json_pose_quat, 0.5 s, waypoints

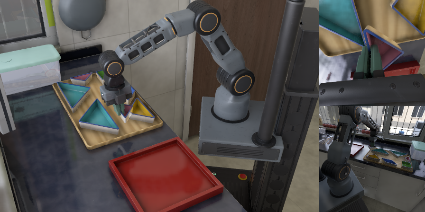R 471 234 102, -6 -5 -100, -80 -59 8, 3. Base. Camera 199 1226 827, 11 -81 -57, -99 -13 1
{"arm": {"position": [0.471, 0.234, 0.102], "rotation": [0.038, 0.891, -0.451, -0.017], "gripper": 0.003}, "base": [0.000, 0.000, 0.000]}

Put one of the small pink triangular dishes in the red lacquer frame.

{"arm": {"position": [0.373, 0.410, 0.101], "rotation": [0.037, 0.892, -0.451, -0.019], "gripper": 0.000}}
